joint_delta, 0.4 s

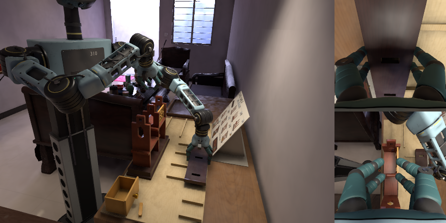R joints 74 -1 -61 91 91 -87 62, 345 176 383, -26 53 -81, 90 43 -1, 22, tips 19 -19 131, 19 19 131, -19 19 131, -19 -19 131. L joints 62 32 -85 52 -104 68 -133, 564 280 34, 0 0 -100, -91 -42 0, 83, tips 19 50 132, 19 -50 132, -19 -50 132, -19 50 132. Torso joints 841. Base. Camera 945 -483 628, -56 73 -39, 78 62 3

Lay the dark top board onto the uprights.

R509529525426523470406499t500500500i500500500m500500500r500500500 L518528502555499526524485t500472498i500545493m500545493r500457494 B500500500
